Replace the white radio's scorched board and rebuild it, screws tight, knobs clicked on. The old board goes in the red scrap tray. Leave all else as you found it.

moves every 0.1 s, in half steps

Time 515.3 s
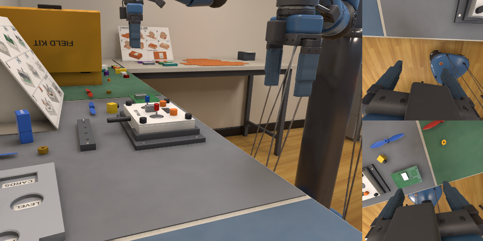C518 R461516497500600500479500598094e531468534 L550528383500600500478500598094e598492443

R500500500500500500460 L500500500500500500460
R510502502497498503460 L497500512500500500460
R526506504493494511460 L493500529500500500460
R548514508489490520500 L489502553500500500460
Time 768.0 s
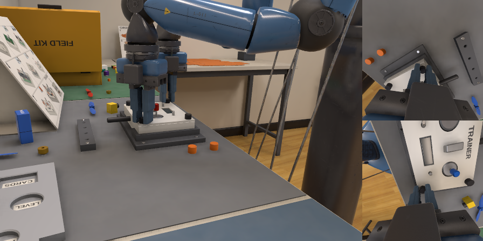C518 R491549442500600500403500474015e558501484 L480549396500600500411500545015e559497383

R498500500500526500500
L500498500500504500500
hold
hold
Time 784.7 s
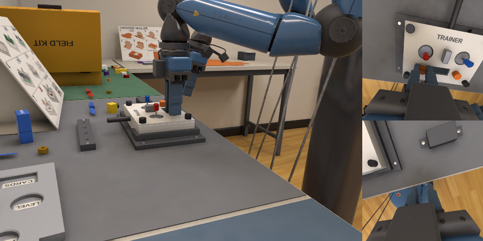C518 R504550470476597493474500597025e596491493 L496548411500600500466500594017e571499384

hold
hold
hold
L500500500
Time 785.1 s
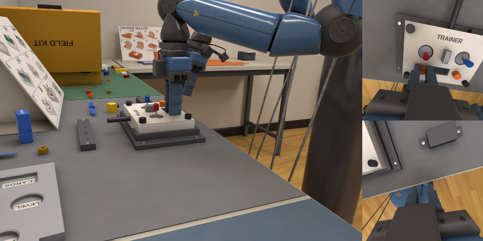C518 R504550470476597493474500597025e596491493 L496548411500600500466500594017e571499384

L500496500
L500492500
L500492500
hold
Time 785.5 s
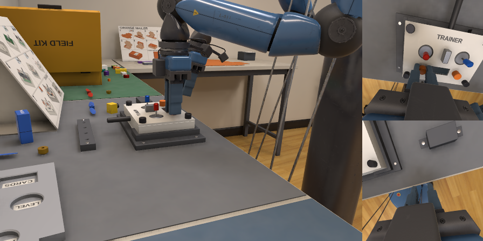C518 R504550470476597493474500597025e595491493 L496548411500600500466500594017e571499384

hold
hold
R500500500500500500540 L500500500500500500511
R500500500500500500540 L500504500
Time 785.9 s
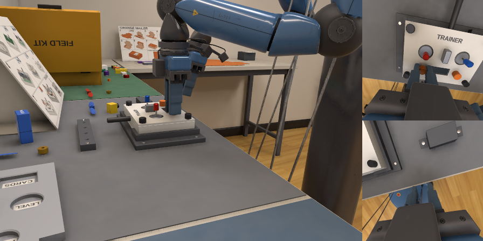C518 R504550470476597493474500597025e595491493 L496548411501600500466500594017e570499384

R502500500500500500540
R502500500500500500540 L500498500
R500500500500500500540 L502484500
R500500500500500500540 L504466499500500500540
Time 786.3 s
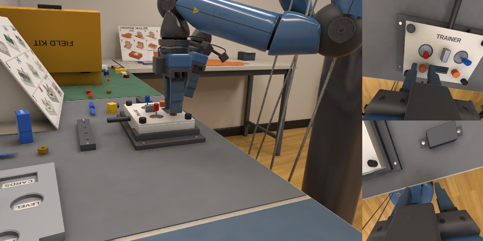C518 R504550470476597493474500597063e596491493 L496546411500600500466500594035e570499384

R500498500500500500538 L517450498503500505540
L534440496504500509540
L553444495505500514538
L565454494506500516500
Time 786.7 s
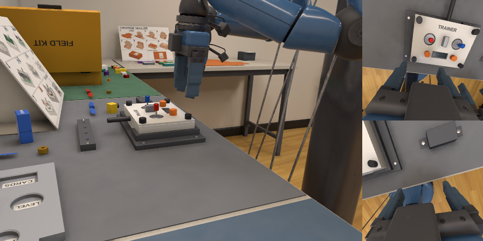C518 R504550470476597493474500597094e596491493 L505534410492600503466494594081e578500381

L557468496505500514500
L536480497502500509500
L517490498
hold
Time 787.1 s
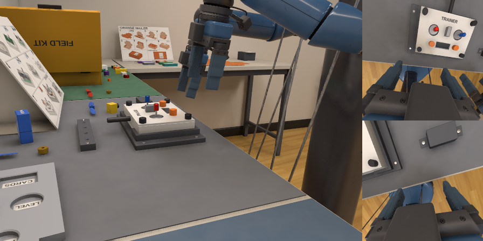C518 R504549470476597493474500597094e596491493 L512530409486599505467491594094e588500377

hold
hold
hold
hold
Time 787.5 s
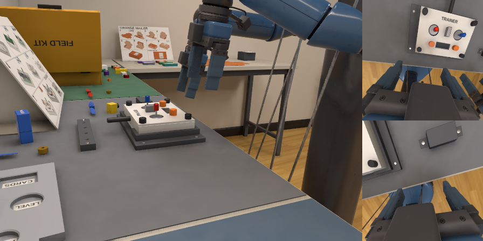C518 R504549470476597493474500597094e596491493 L512530410486599505467491594094e588500377

hold
hold
hold
hold
R500500500
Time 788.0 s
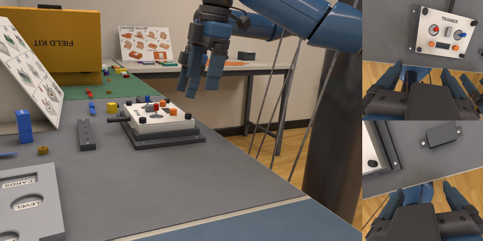C518 R504550470476597493474500597094e596491493 L512530410486599505467491594094e588500377

hold
hold
hold
hold
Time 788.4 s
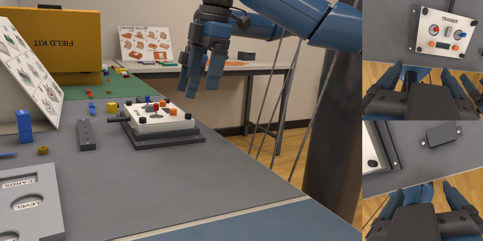C518 R504550470476597493474500597094e596491493 L512530409486599505467491594094e588500377

done
